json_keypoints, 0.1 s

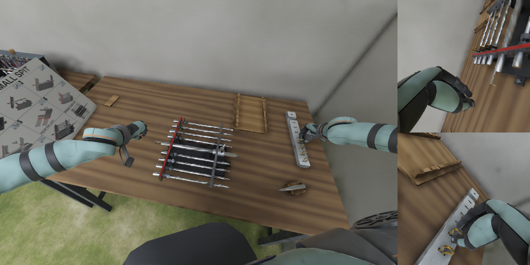R 396 -584 52, 0 0 -100, 91 -42 0, 14, tips 12 26 105, 18 52 106, 4 53 105. L 518 85 135, 39 7 -92, -65 73 -22, 3, tips 13 -32 105, 18 -47 105, 3 -47 105. Base. Camera 109 -22 613, 60 -17 -78, -25 -97 2
{"right": {"points": [396.2, -584.1, 172.1, 381.1, -576.6, 52.1, 411.9, -590.8, 52.1], "thumb": [12.5, 26.0, 104.8], "index": [17.6, 52.3, 105.5], "middle": [3.6, 52.5, 105.0]}, "left": {"points": [471.1, 77.2, 244.9, 510.2, 93.5, 132.1, 525.0, 76.9, 137.1], "thumb": [12.8, -31.7, 104.7], "index": [17.8, -46.7, 105.0], "middle": [3.4, -47.5, 105.1]}, "base": [0.0, 0.0, 0.000]}

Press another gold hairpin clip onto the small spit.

{"right": {"points": [396.3, -584.1, 172.3, 383.1, -577.4, 52.3, 410.2, -589.9, 52.4], "thumb": [12.5, 30.0, 104.8], "index": [17.6, 48.3, 105.5], "middle": [3.6, 50.5, 105.0]}, "left": {"points": [471.0, 77.4, 244.9, 510.0, 93.6, 132.0, 525.1, 76.7, 137.2], "thumb": [13.6, -31.7, 104.6], "index": [17.8, -46.8, 105.0], "middle": [3.3, -46.8, 105.5]}, "base": [0.0, 0.1, 0.000]}
